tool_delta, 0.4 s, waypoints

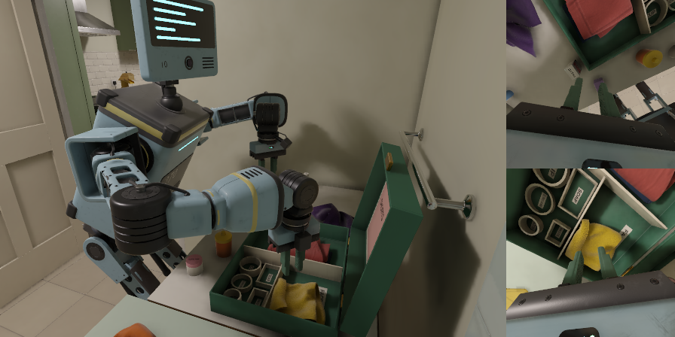R 92 472 565, 0 100 1, 90 -1 44, 27. L 47 375 900, 0 100 0, -91 0 -42, 30. Base. Camera 1389, 0 36 93, 100 0 0

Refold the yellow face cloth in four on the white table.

R518500518499501556500 L500500500
